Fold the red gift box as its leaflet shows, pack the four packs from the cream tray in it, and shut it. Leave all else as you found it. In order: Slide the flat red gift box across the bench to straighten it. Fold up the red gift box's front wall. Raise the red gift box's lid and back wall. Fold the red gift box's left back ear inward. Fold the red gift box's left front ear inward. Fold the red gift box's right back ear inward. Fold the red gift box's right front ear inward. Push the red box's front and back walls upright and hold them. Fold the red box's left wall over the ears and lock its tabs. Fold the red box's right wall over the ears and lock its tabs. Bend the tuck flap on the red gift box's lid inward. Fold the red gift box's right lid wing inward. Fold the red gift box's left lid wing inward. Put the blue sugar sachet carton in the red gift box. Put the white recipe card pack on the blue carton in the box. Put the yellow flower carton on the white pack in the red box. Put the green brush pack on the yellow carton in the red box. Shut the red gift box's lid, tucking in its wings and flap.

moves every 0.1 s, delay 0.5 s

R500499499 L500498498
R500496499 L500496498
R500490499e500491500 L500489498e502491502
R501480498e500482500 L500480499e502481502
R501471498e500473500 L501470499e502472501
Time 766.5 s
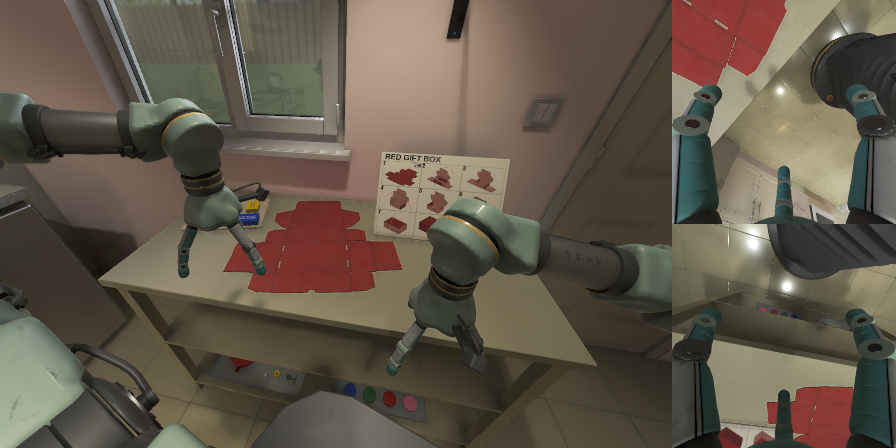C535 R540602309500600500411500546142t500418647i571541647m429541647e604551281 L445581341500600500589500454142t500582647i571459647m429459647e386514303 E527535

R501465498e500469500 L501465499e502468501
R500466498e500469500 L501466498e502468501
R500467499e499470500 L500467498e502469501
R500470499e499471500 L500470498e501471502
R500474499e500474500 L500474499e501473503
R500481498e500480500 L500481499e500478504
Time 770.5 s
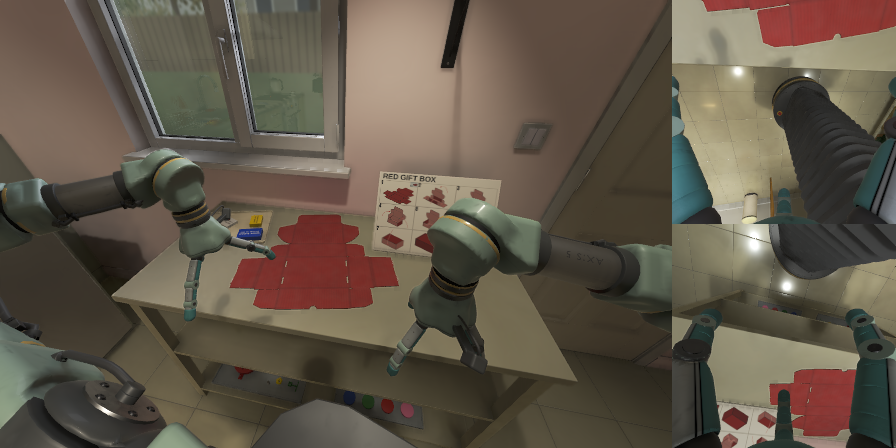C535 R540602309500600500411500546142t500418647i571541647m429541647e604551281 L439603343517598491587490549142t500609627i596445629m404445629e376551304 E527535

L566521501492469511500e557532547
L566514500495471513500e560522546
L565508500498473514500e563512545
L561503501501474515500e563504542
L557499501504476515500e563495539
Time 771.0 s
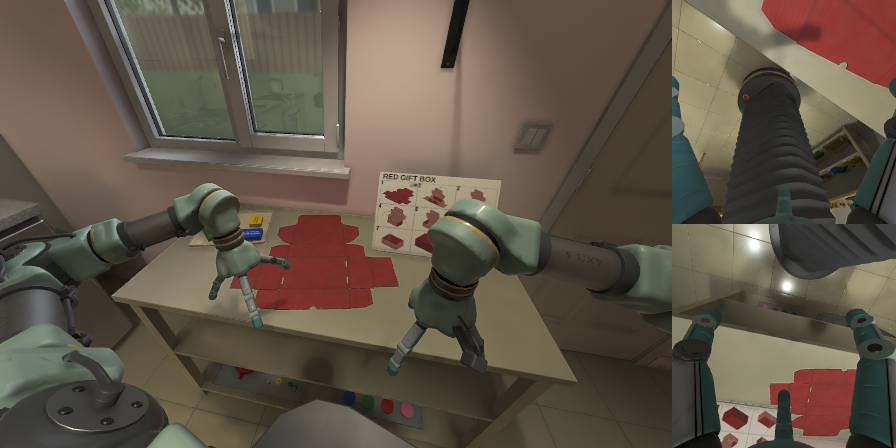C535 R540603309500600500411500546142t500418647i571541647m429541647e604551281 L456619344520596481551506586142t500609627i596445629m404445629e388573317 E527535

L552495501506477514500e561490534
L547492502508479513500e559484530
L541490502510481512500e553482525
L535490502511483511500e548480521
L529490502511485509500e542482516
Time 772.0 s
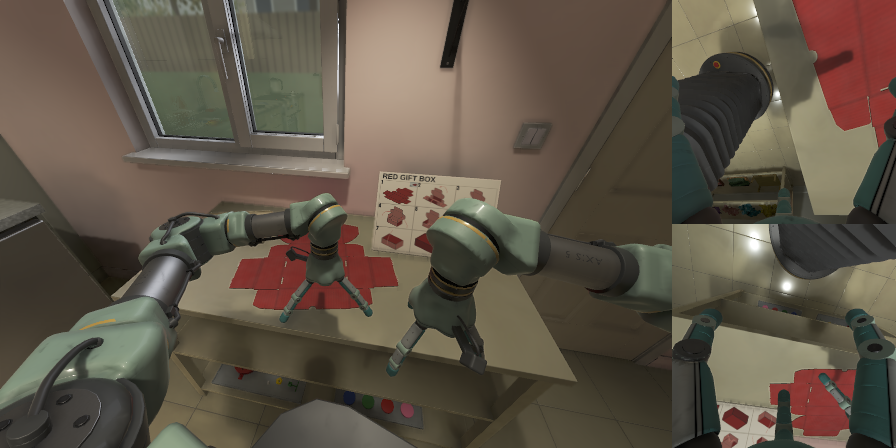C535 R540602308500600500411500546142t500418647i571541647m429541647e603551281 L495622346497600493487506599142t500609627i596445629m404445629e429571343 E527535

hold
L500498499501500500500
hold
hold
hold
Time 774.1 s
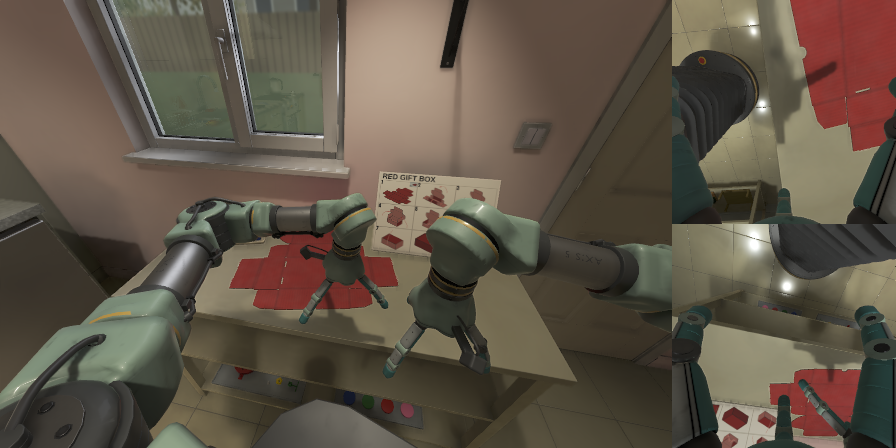C535 R540602308500600500411500546142t500402637i584549639m416549639e603551281 L501619347491600503475495597142t500609627i596445629m404445629e437567346 E527535

R509505511500490500500t500511509i489494508m511494508 L500518498t500489509i489506508m511506508
R521513525500478500500t500512510i489493508m511493508 L500540498t500488509
R531520538500467500500t500512510i490494508m510494508 L500544498t500492506i491505506m509505506
R537523546501461500500t500503502i495497503m505497503 L500532499t500495504i493504505m507504505
R539524549501459500500t500501500i498499501m502499501 Lt500496503
R540524549501458500500t500505502i493496504m507496504 L500504498500500500500t500496503
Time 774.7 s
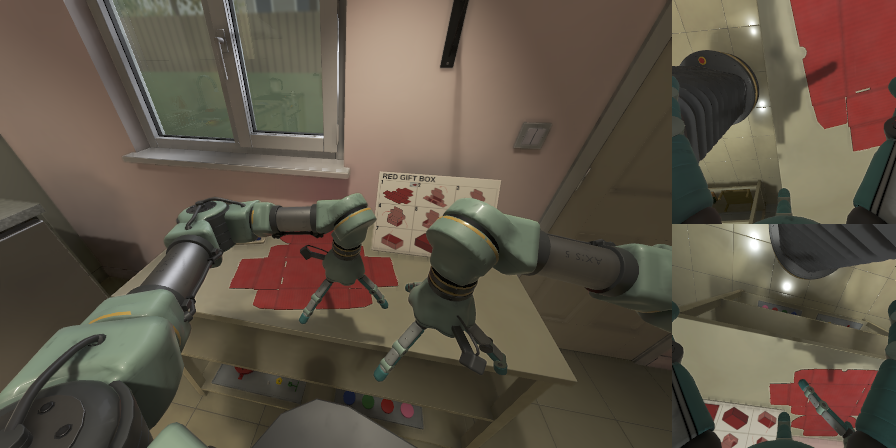C535 R540603309500600500411500546142t500393628i593554631m407554631e603551281 L501620347491600503475495597142t500607629i594446630m406446630e437568346 E527535

R540524549501457500500t500514507i483490509m517490509 L500500498t500496502i494504504m506504504
R540524549501457500500t500522509i471483511m529483511 Lt500499500i499500500m501500500
R540524549501457500500t500496499i503502499m497502499 Lt500500501i501500499m499500499
R540525550501457500500t500490496i513508494m487508494 Lt500501500
R541525550501457500500t500488495i518510492m482510492
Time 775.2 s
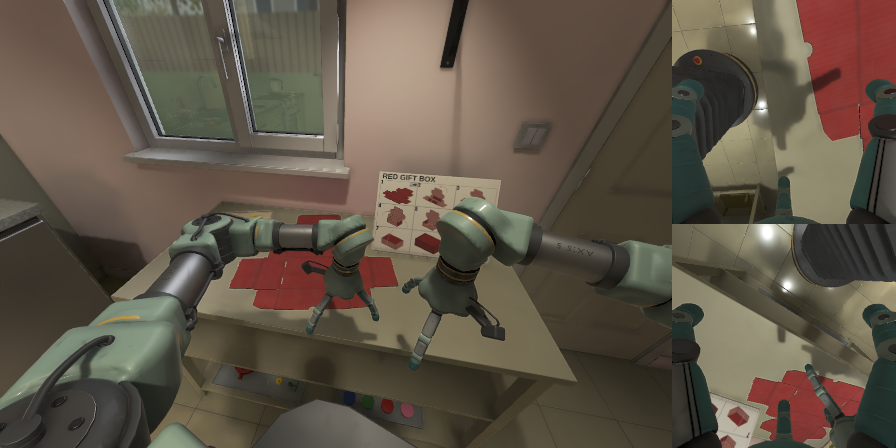C535 R551610324500600499400500505142t500405638i581547639m419547639e605550279 L501632347491600502475495597142t500595639i581453639m419453639e436575344 E527535

R540525549501457500500t500496498
R536522544502461500500
R531519537502467499500i501501499
R527515532502471499500
R523513527501475499500
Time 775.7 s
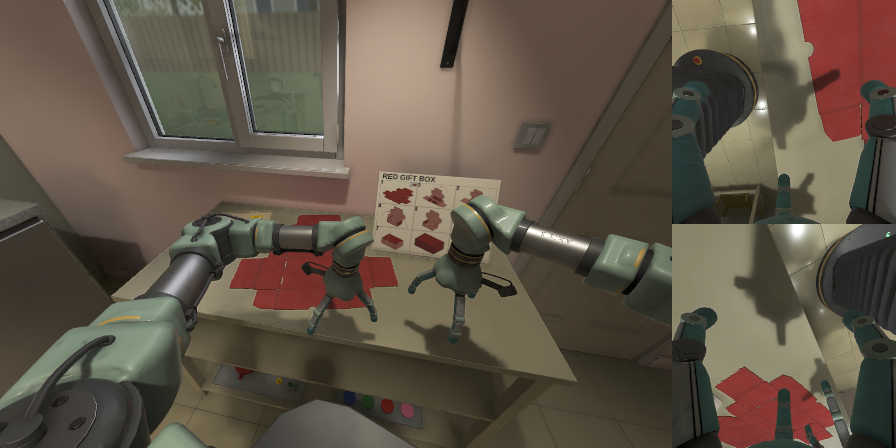C535 R566620343499600499413499451142t500410641i575544643m425544643e600553283 L501632347491600502475496597142t500593640i580454640m420454640e436575344 E527535

R519510522501480499500
R513507514501485500500e433523520
Re448518514
hold
hold
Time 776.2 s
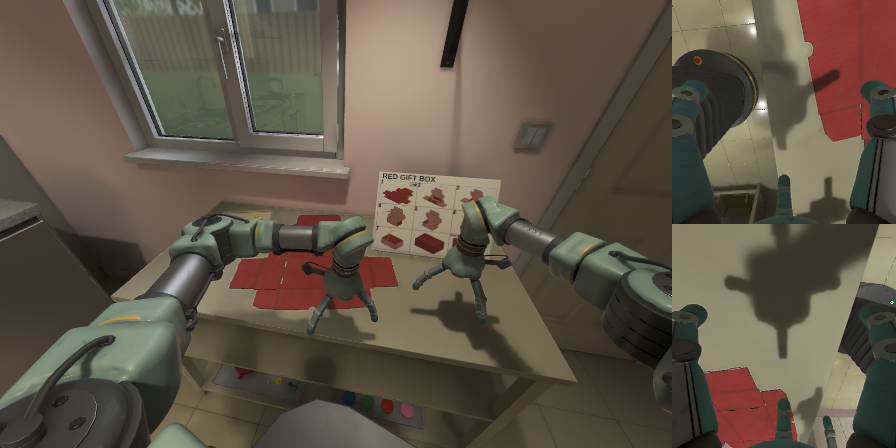C535 R578629359500600500444499417142t500407640i580546640m420546640e586559290 L501632347491600502475496597142t500593640i581454640m419454640e436575344 E527535

hold
hold
hold
hold
hold
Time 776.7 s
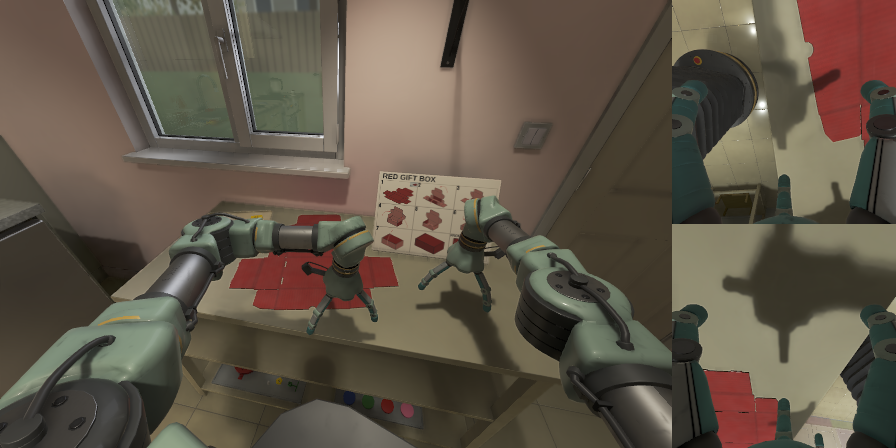C535 R583631365499600500458500409142t500407640i580546640m419546640e569564295 L501632347491600502475496597142t500593640i581454640m419454640e436575344 E527535

hold
R500499491500498500500e525495494
R499500486500497500500
R500501480500495500500
R499501476500495500500
R497502477500495500500
R496501478500495500500 L500499499
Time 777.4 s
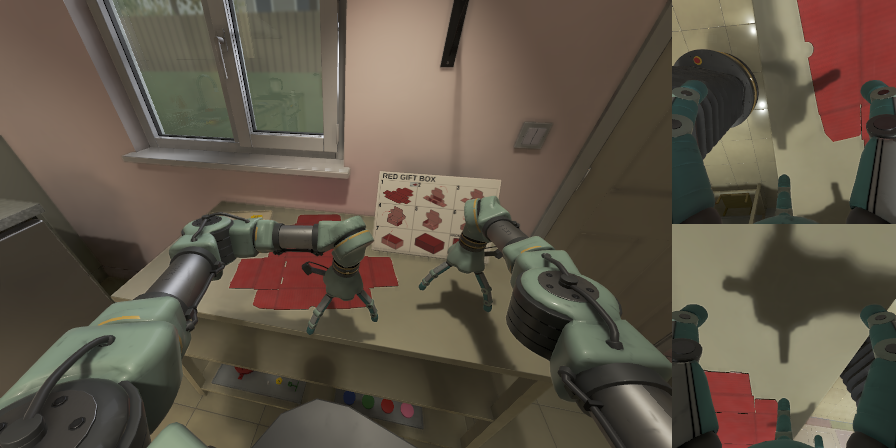C535 R583631365500600500458500409142t500407640i580546640m419546640e570564295 L501632347491600502475496597142t500593640i581454640m419454640e436575344 E527535

R496502474500493500500
R496504464500490500500
R497505464500490500500
R498503472
R499501484500496501500
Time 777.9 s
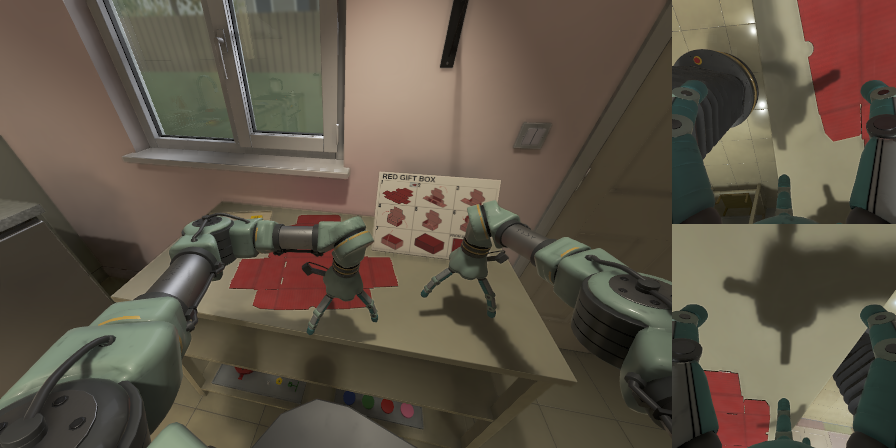C535 R582632360500600500463500407142t500407640i580546640m419546640e589560289 L501632347491600502475496597142t500593640i581454640m419454640e436575344 E527535

hold
hold
hold
hold
B502503502
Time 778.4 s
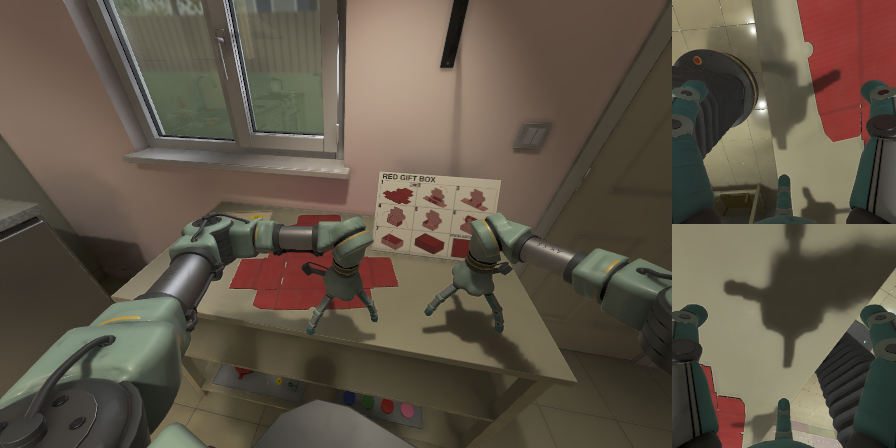C535 R581634349501600500473501404142t500407640i580546640m419546640e601558282 L501632347491600502475496597142t500593640i581454640m419454640e436575344 E527535

B505511508
B511523516
R497499502 L497500502500500500500 B516535523
B521546529
L496501503 B524554535
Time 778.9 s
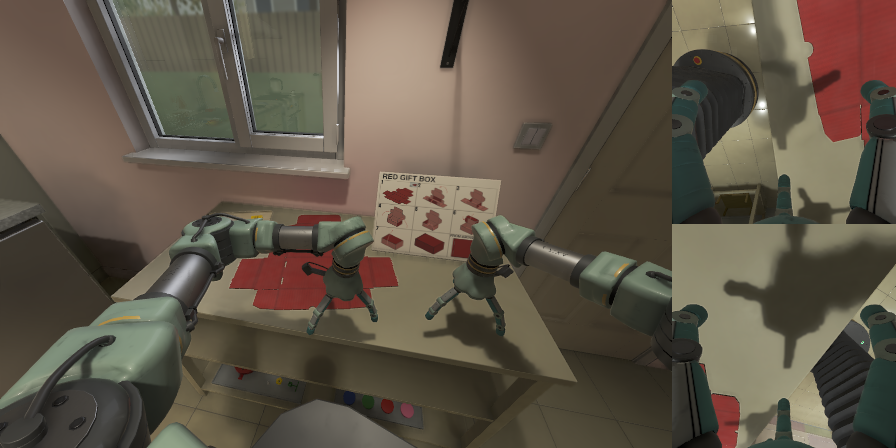C535 R581634348500600500474500403142t500407640i580546640m419546640e601558282 L501632347491600502475496597142t500593640i581454640m419454640e436575344 E527535

B526559539
B527561541
B527561540
B526558539
B523553536
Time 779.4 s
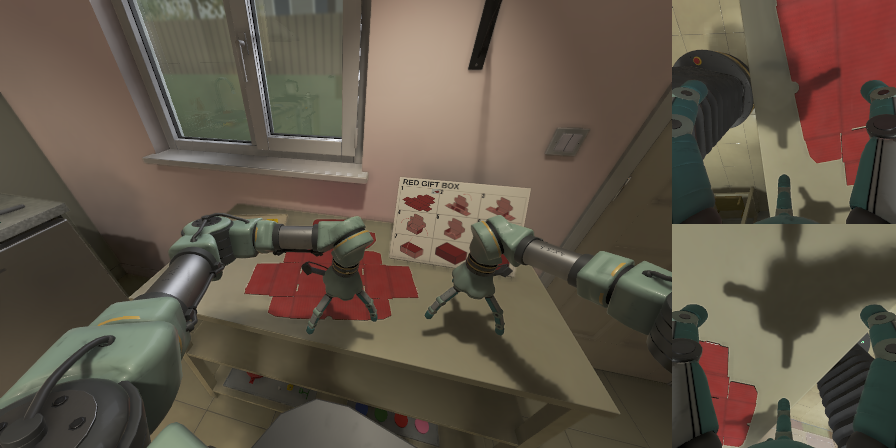C535 R580634349500600500474500403142t500407640i580547640m419546640e596559288 L500632348490599502475495597142t500593640i581454640m419454640e431575347 E527535

B520546531
B517537524
B512525517
B507513509
hold
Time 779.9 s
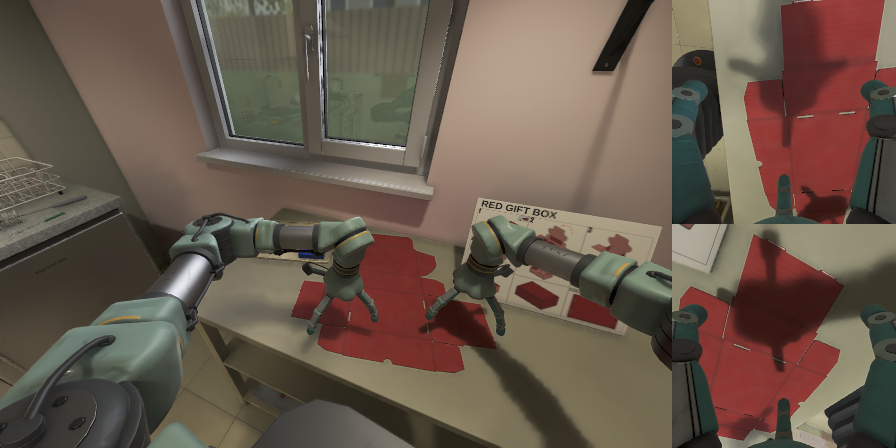C535 R581634348500600500474500404142t500407640i580547640m419546640e599558285 L501632346491600502475495597142t500593640i581454640m419454640e433575345 E527535

hold
hold
hold
hold
hold
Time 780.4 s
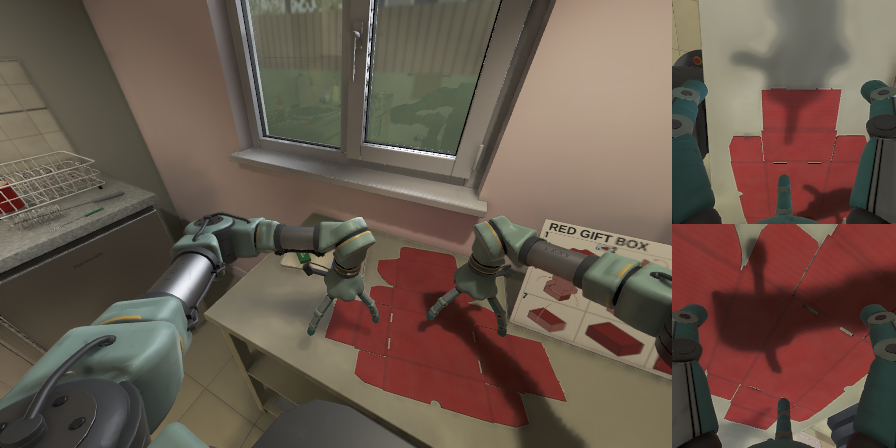C535 R582634347500600500474500404142t500407640i580546640m419546640e604558280 L502632346491600502475496597142t500593640i581454640m419454640e439575343 E527535

hold
hold
hold
hold
hold
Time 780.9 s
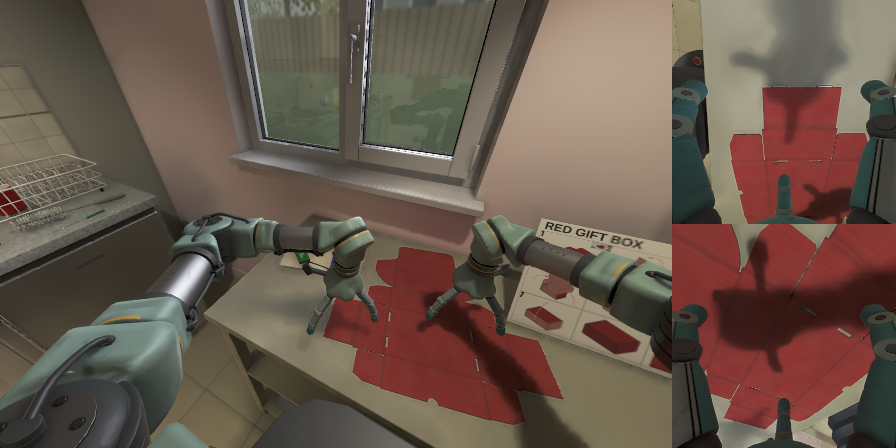C535 R581634349500600500474500404142t500407640i580547640m419546640e601558282 L501632347490600502475495597142t500593640i581454640m419454640e436575344 E527535

hold
E500503
E500520
E500545
E500565
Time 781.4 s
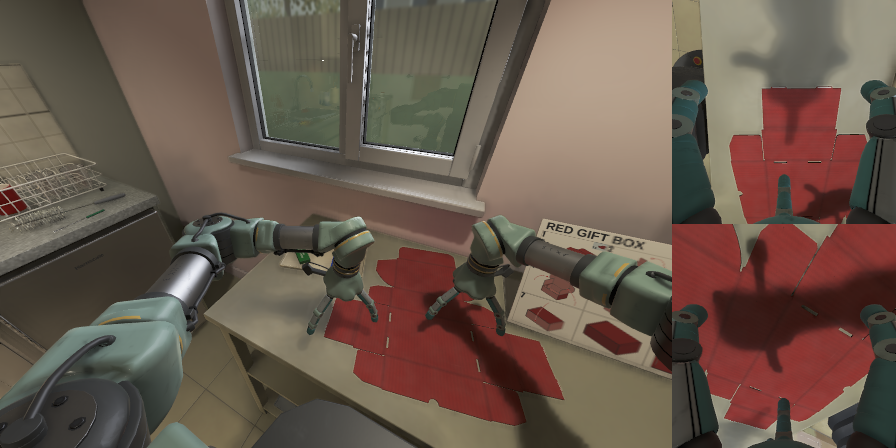C535 R581634349500600500474500404142t500407640i580546640m419546640e601558282 L501632347490600502475495597142t500593640i581454640m419454640e436575344 E527535

E500565
E500546
hold
hold
hold
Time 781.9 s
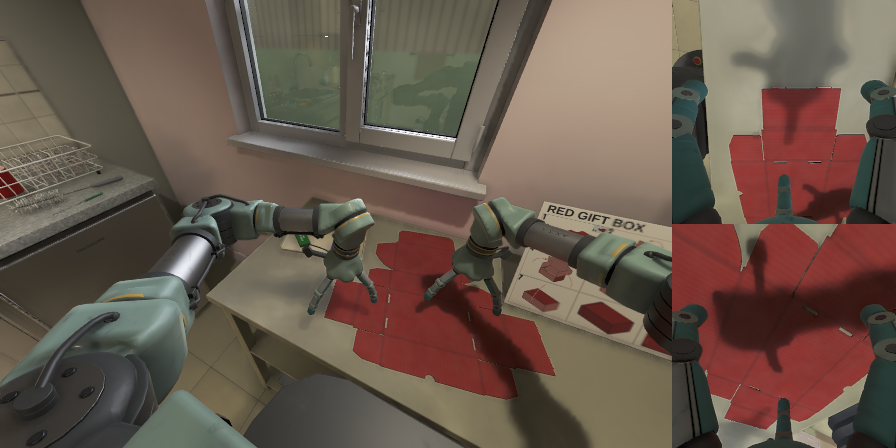C543 R581631350500600500474500403142t500407640i580547640m419546640e601556284 L501629348490600502475495597142t500593640i581454640m419454640e436572346 E527542

hold
hold
hold
R499512500 L498520499
R498526501 L497539499
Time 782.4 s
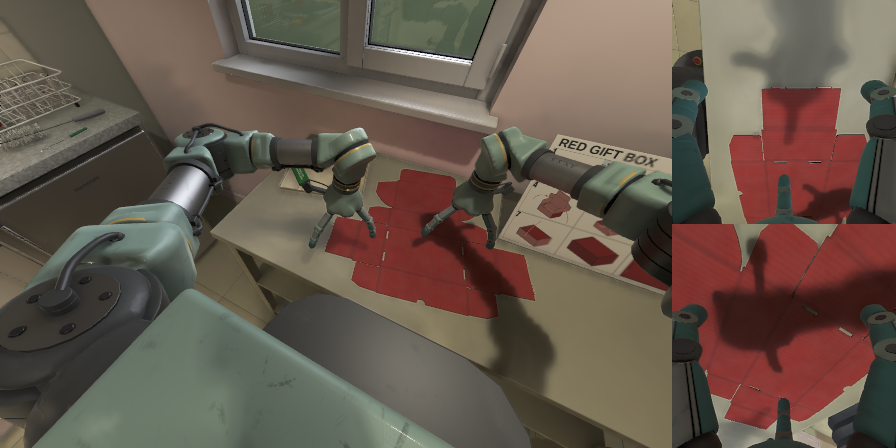C552 R581628352500600500474500403142t500407640i580547640m419546640e601553286 L501626350490600502475495597142t500593640i581454640m419454640e436569348 E527552

R497538502 L496550499500499500500
R497542503 L497546500
R497536502 L498535499
R498529500 L499525499
R499521499 L500515498
R500516498
R500511499 Lm500500501
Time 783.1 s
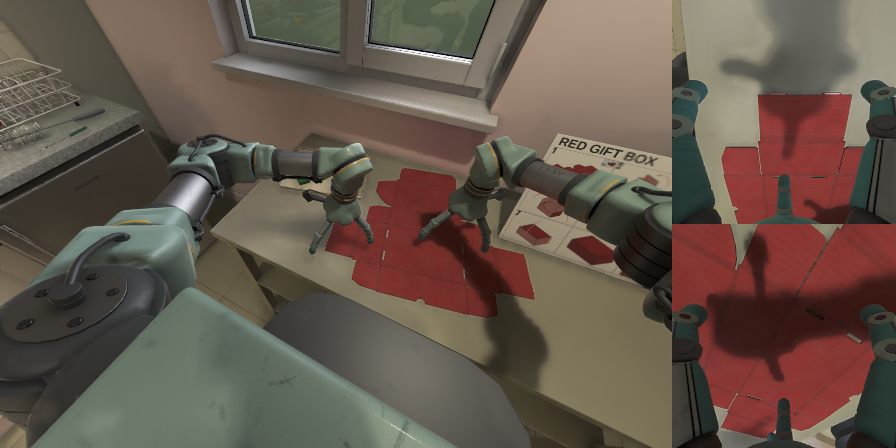C552 R581638353500600500474500403142t500407640i580546640m419546640e598559287 L500638351490600502475496597142t500593640i581454640m419454640e436576346 E527552

R501506499
hold
Rm501499501 Lm502500501
Lm502500501
Ri499498502
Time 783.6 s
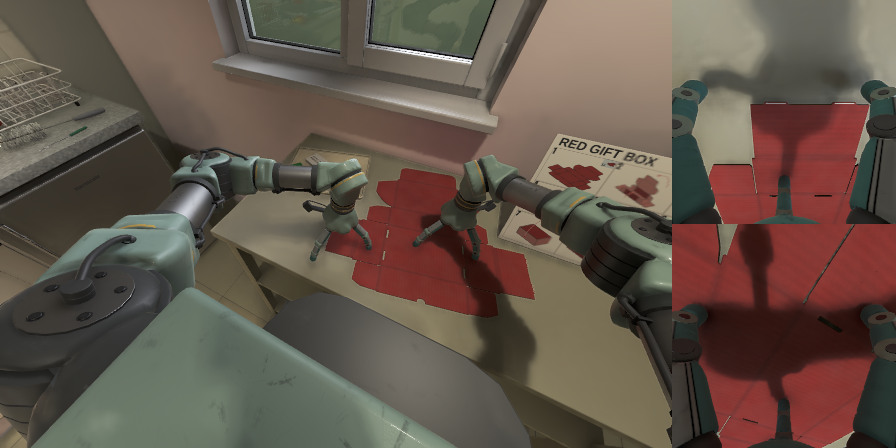C552 R580646354500600500474500403142t500407640i581547639m419547639e596565289 L500644351493600502474496597142t500593640i581454640m418454639e435580345 E527552

R499505496 L499503498500501503500
R494505487499503500500m502498501 L494503497501504503500
R487505477499507500500i498497502 L487503497501507503500
R481506467500510500500i498498501 L482502496501510503500m503500502
R477506460500512500500m501500501 L478501495500512503500m506500503
R475505458500513500500i496501501m501501501 L478501494500513503500m507501504
R474505457500513500500t500503501m501501501 L478501494500513503500m508501505
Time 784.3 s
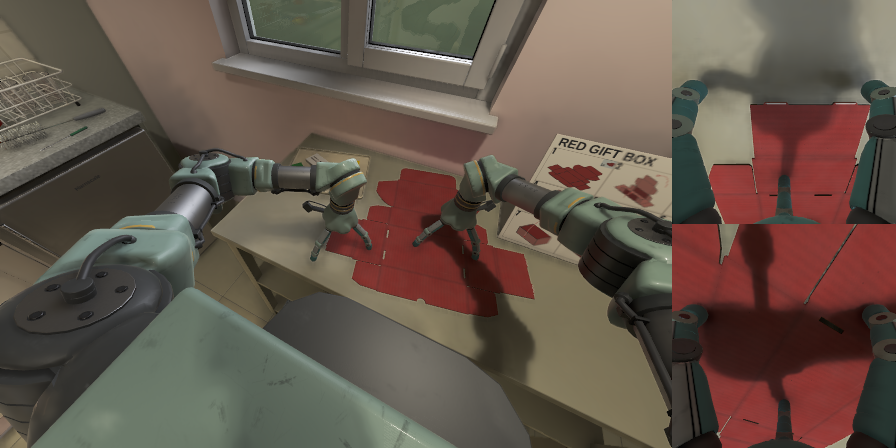C552 R580646354500600501473501404142t500407640i582547640m419547640e596565289 L500645351494600502475496597142t500593640i581454640m418454639e434580345 E527552

R475505458500513500500i495502502 L479501495501513503500m509502505
R476505460500512500500i494502502m502501501 L480501495501512503500m510502505
R481505469500509500500t500502501i495503502 L485501496501509503500m511503506
R488505479t500504502i492499503m507498503 Lm511504506
Rt500508504i488495506m512494506 Lm512504506
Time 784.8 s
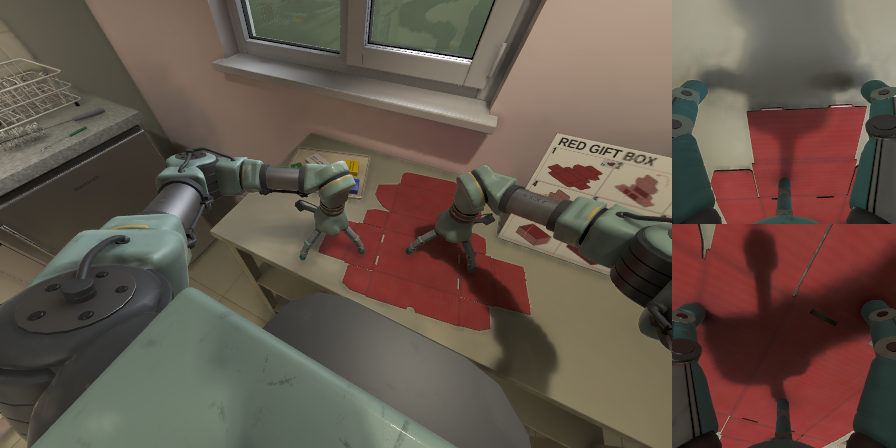C552 R573646342500600500460500408142t500405639i583544639m419545640e604564283 L493645350494600503488496599142t500593640i581454640m415452637e427579343 E527552

Rt500511505i484493507m516492507 L497502498
Rt500512505i482493508m518492508 Lm513505506
Rm517494507 Lm513505507
R500507495t500508504i485496507m514495506 Lm514505507
R498508493499501500500t500505503i488497506m511497505 L496502497500502503500
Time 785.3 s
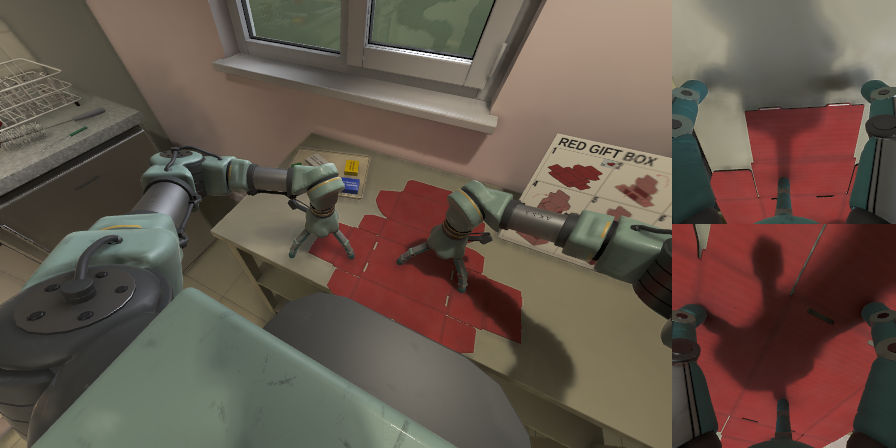C552 R567646333500600501451500413142t500407640i582544639m419544640e608564280 L489645350494600504499495600142t500593640i581454640m416452638e423577342 E527552

R496508489499502500500t500503502i491499504m508499503 L494502495m515505507
R494508486t500501501i493500503m505500502 L492502494500503503500
R492508483499503500500t500500499i495502502m503502501 L491502493m516505507
Rt500499500i497503501m501503500 L492502493m516505507
R496508489t500499499i498503500m500503499 L494502495501502503500m516504507
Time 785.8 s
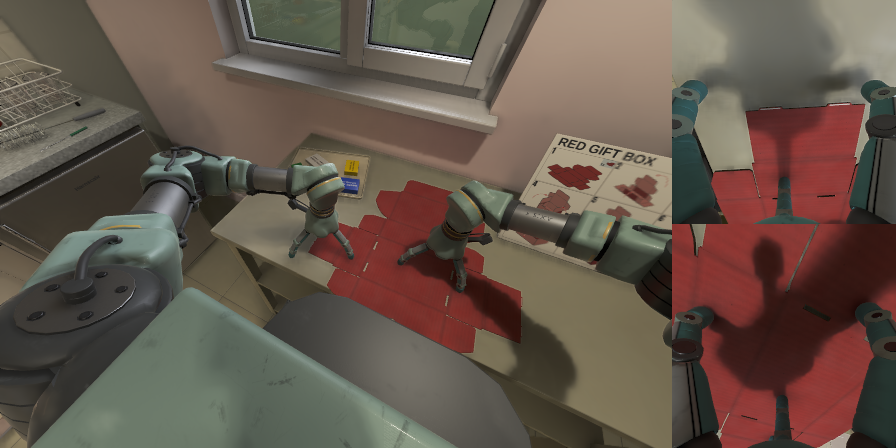C552 R566645333500600501451501413142t500412642i579542641m423542642e608564280 L489645350494600504499496600142t500593640i581454640m417453638e423577343 E527552

Ri499503500 Lm515504507
Rm500504500 Lm515504507
Rt500499500i499503500m500504500 L497503498501501503500
Lm515504507
R499505494i500504499m500503499 L497501497
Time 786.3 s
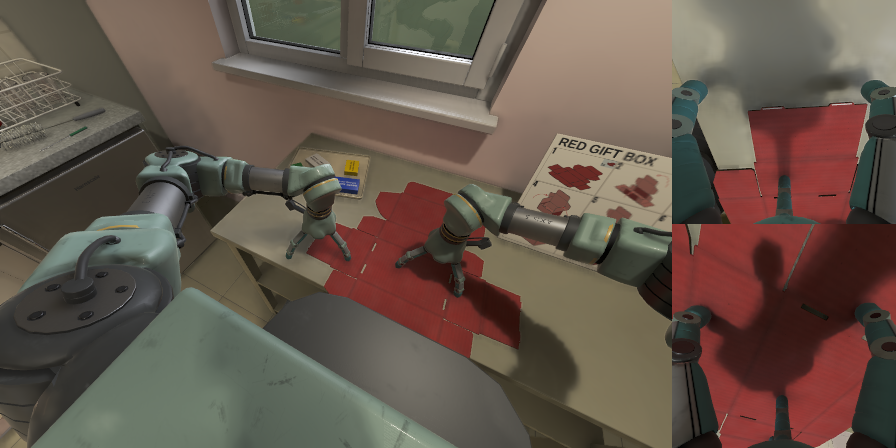C552 R564645330500600500449500414142t500409641i579542641m422542642e609564280 L487644348494600504501496600142t500593640i581454640m419454639e421577342 E527552

R500497495 L496491494
R501488498 L496480489m516503507
R508483511500499499500 L503474473502502505500
R516482528501498500500m500501500 L513473456504503505500m504501502
R524487544501496500500i501501500m499501500 L524478439505505506500m490498496
R529494551501495500500 L528483432505505506500m487497494e563496518
R524498541 L523489446503504505500m489497495e555495515
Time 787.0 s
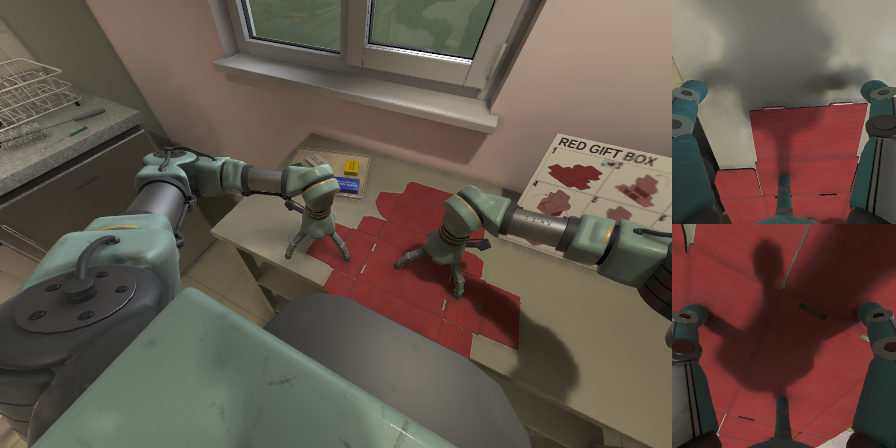C552 R564645329500600500449499414142t500407640i580544640m420545640e609564279 L486643347494600504501496600142t500593640i581454640m424455642e420576342 E527552

Lm494498497
hold
hold
hold
R500498499500500500500
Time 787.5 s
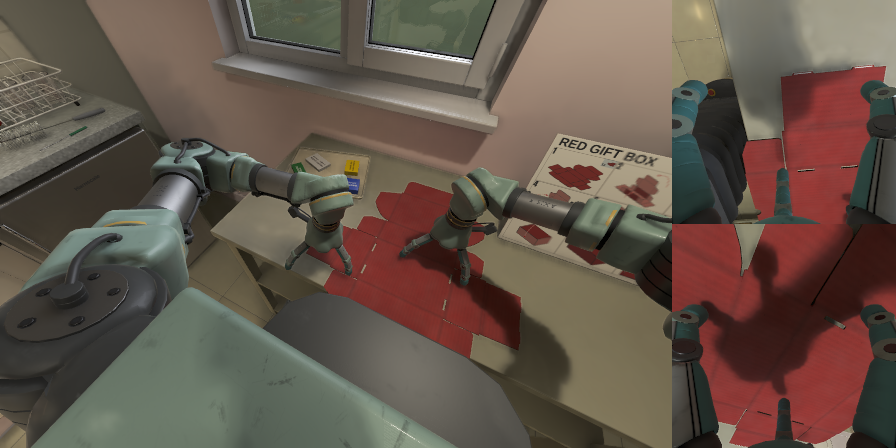C552 R571641341500600500452500412142t500407640i581547640m419547640e604561284 L492635329488599509506492599142t500593640i581454640m424455642e436573347 E527552

R500499499
hold
hold
R503500505 L505497488501501501500e514497503
R507501511500499500500 L509496477502502502500e530494505
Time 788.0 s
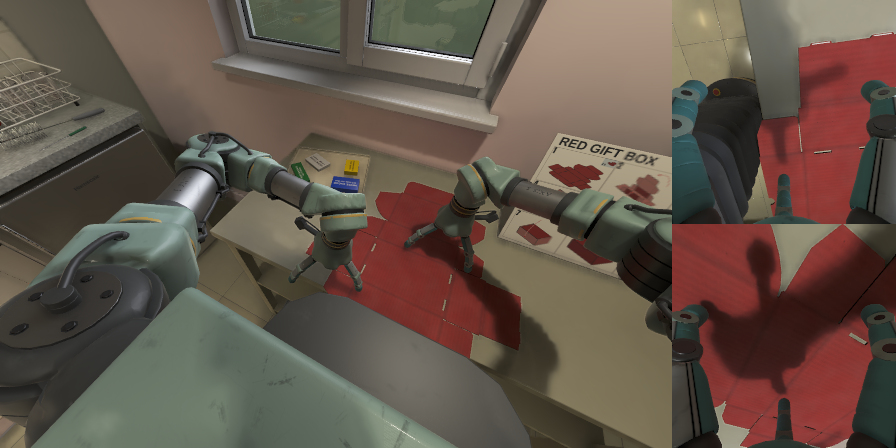C552 R573641345500600500453500412142t500407640i581547640m419547640e603561284 L494634324486598510508491599142t500593640i581454640m420453640e439572348 E527552

R510503517 L514495467502502503500e545491506
R511504518500498500500 L516495463503502503500e554491504
R509508513 L520499456503503504500e566494501
R505512507 L522505452503503505500e575498495
R502515502 L520515459503503504500e567501492
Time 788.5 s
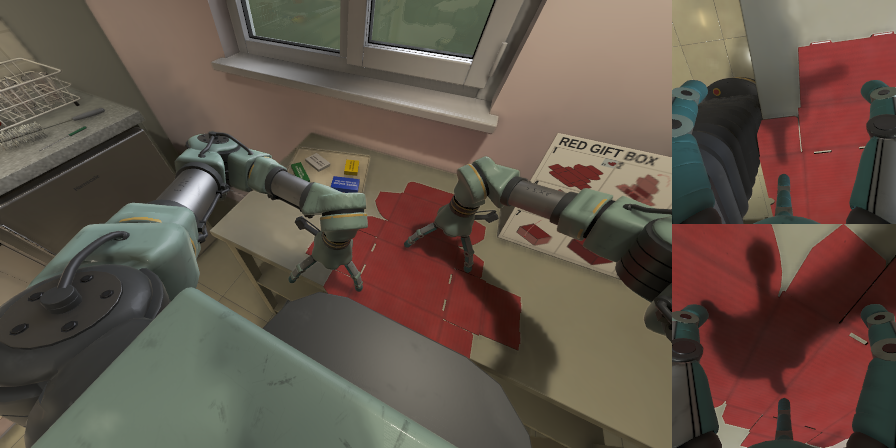C552 R573641346500600500453500412142t500407640i581547640m419547640e601561285 L495634323486598510508491599142t500593640i581454640m420453640e442572348 E527552

R501515499 L516523471502502504500e549506491
R500510499 L510521485
R500509498i499499500m500499500 L505514493500500501500
hold
hold
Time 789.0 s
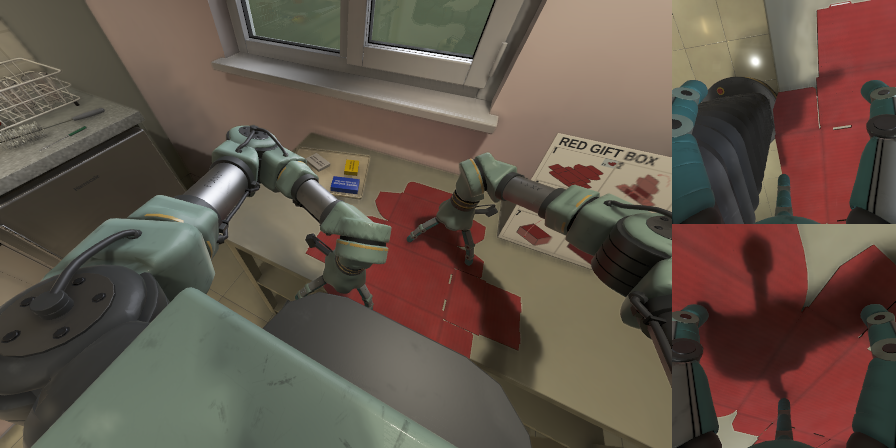C552 R576644352500600499455499411142t500407640i581547640m419547640e597564288 L501634308481597514512488598142t500593640i581454640m420453640e467570348 E527552

Rm501498501
R500508498t500499500i498498502
Ri497497502
Rm502497501
L500500501
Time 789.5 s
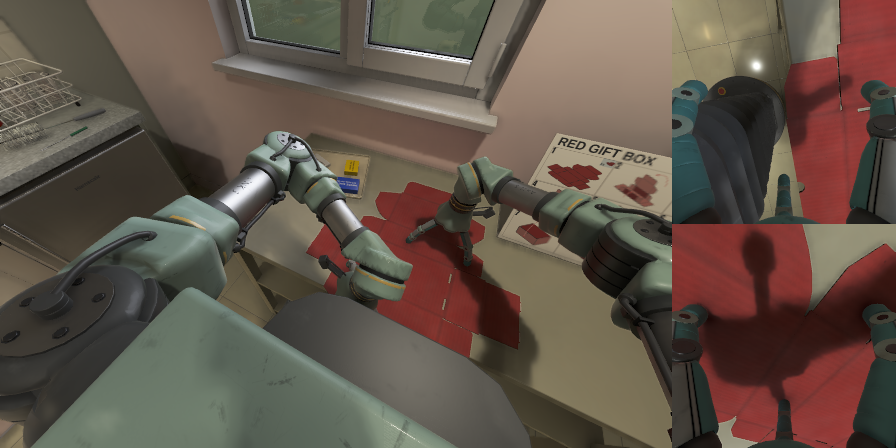C552 R577646353500600501455501411142t500407640i582548639m419548639e597565289 L505640304479596516514486598142t500593640i581454640m420453640e474572348 E527552

Ri496497503
Rm502497502
Rt500501499
Ri495497504
Rt500501500i495496504m502496503
hold
Ri494495504 L500499500
Rm503495503 Lt500499501i499500501
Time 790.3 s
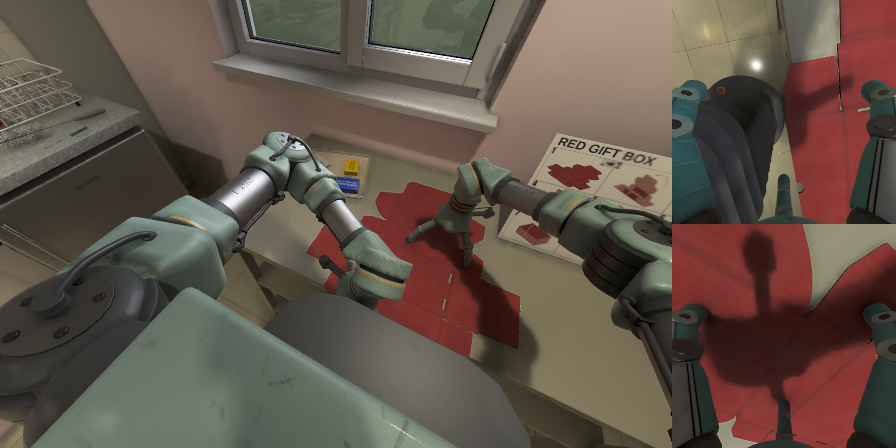C552 R577646353500600501454501411142t500406640i582547639m419548639e596565289 L505641304479596516513487598142t500593640i581454640m420453640e474572348 E527552

Rt500501502 Lt500496503i497501503m503502502
Lt500493505i494503505m506504504
Rt500502502i494495504 Lt500491505i492505505m508505505
Lt500492504i493504505m507504505
Ri493495504
Rm504495502 Lt500498501
